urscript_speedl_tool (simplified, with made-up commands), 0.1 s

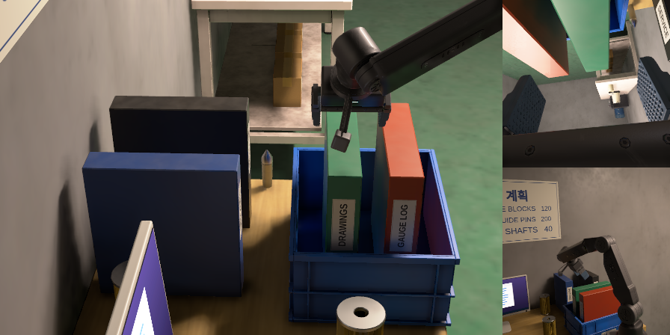R 146 642 1201, 3 83 56, -100 0 6, 94. Camera 1004, -1 53 85, 100 2 0

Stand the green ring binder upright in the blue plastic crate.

speedl(in_tool([0.000, 0.001, -0.009, 0.00, 0.00, 0.00]), a=5)
rq_move(0)
